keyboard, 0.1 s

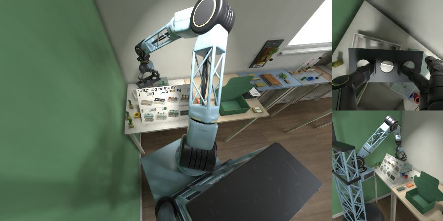R -159 647 787, -5 99 16, 77 -7 64, 64, tips 0 -45 176, 30 99 175, 0 43 178, -30 94 176. Base. Camera 843, 0 82 57, 100 0 0

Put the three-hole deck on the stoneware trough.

> a11 f19 s4 e3 x14
